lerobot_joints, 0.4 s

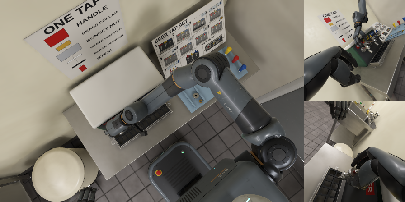R joints 94 27 -127 92 2 -2 97, 475 108 985, 2 0 -100, 26 97 0, 32, tips 17 22 124, 26 71 125, 6 71 124, -13 40 66. L joints -40 41 9 93 -49 58 69, 330 371 977, 37 -39 -84, -60 59 -54, 22, tips 17 -27 123, 25 -66 124, 6 -66 125, -14 -66 121. Torso joints 841. Base. Camera 316 44 2107, 15 -13 -98, -65 -76 0
{"right_j1.pos": 93.8, "right_j2.pos": 26.8, "right_j3.pos": -127.0, "right_j4.pos": 92.1, "right_j5.pos": 1.6, "right_j6.pos": -1.8, "right_j7.pos": 97.2, "right_grip.pos": 34, "right_thumb_x.pos": 16.7, "right_thumb_y.pos": 22.0, "right_thumb_z.pos": 123.5, "right_index_x.pos": 25.7, "right_index_y.pos": 71.0, "right_index_z.pos": 124.6, "right_middle_x.pos": 5.6, "right_middle_y.pos": 70.8, "right_middle_z.pos": 124.4, "right_ring_x.pos": -13.1, "right_ring_y.pos": 40.5, "right_ring_z.pos": 66.1, "left_j1.pos": -39.8, "left_j2.pos": 40.8, "left_j3.pos": 9.4, "left_j4.pos": 92.8, "left_j5.pos": -48.9, "left_j6.pos": 58.3, "left_j7.pos": 68.9, "left_grip.pos": 23, "left_thumb_x.pos": 16.5, "left_thumb_y.pos": -27.4, "left_thumb_z.pos": 123.2, "left_index_x.pos": 25.2, "left_index_y.pos": -66.0, "left_index_z.pos": 124.5, "left_middle_x.pos": 5.6, "left_middle_y.pos": -65.8, "left_middle_z.pos": 124.9, "left_ring_x.pos": -14.3, "left_ring_y.pos": -66.2, "left_ring_z.pos": 121.0, "t1.pos": 841.1, "forward.pos": 0.0, "left.pos": 0.0, "turn_left.pos": 0.0}

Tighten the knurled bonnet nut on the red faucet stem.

{"right_j1.pos": 89.4, "right_j2.pos": 16.1, "right_j3.pos": -125.3, "right_j4.pos": 62.2, "right_j5.pos": -8.1, "right_j6.pos": 48.0, "right_j7.pos": 67.0, "right_grip.pos": 25, "right_thumb_x.pos": 16.7, "right_thumb_y.pos": 27.3, "right_thumb_z.pos": 123.5, "right_index_x.pos": 25.7, "right_index_y.pos": 66.0, "right_index_z.pos": 124.6, "right_middle_x.pos": 5.6, "right_middle_y.pos": 65.8, "right_middle_z.pos": 124.4, "right_ring_x.pos": -13.3, "right_ring_y.pos": 40.7, "right_ring_z.pos": 66.2, "left_j1.pos": -39.8, "left_j2.pos": 40.8, "left_j3.pos": 9.4, "left_j4.pos": 92.7, "left_j5.pos": -48.9, "left_j6.pos": 58.3, "left_j7.pos": 68.9, "left_grip.pos": 23, "left_thumb_x.pos": 16.8, "left_thumb_y.pos": -26.8, "left_thumb_z.pos": 122.9, "left_index_x.pos": 24.8, "left_index_y.pos": -66.0, "left_index_z.pos": 124.4, "left_middle_x.pos": 5.6, "left_middle_y.pos": -65.6, "left_middle_z.pos": 124.7, "left_ring_x.pos": -14.0, "left_ring_y.pos": -65.9, "left_ring_z.pos": 121.0, "t1.pos": 841.1, "forward.pos": 0.0, "left.pos": 0.0, "turn_left.pos": 0.0}
